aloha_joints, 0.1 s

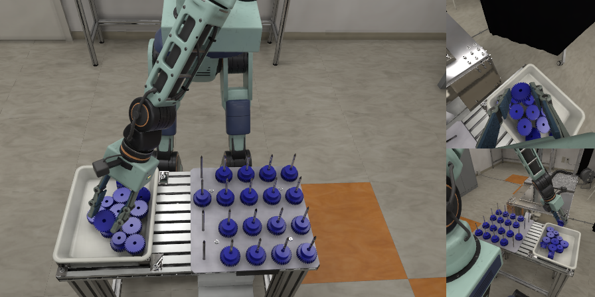R joints -16 56 -34 112 -44 -3 72, 541 -216 145, 29 -43 -85, -50 -83 25, 49. Torso joints 346. Base. Camera 958 -6 871, -64 6 -76, 5 100 4
[-0.278, 0.985, -0.598, 1.955, -0.766, -0.056, 1.257, 0.35, 0.346, 0.000, 0.000, 0.000]

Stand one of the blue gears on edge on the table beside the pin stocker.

[0.024, 0.864, -0.194, 1.847, -0.760, 0.304, 0.912, 0.28, 0.347, 0.000, 0.000, 0.000]
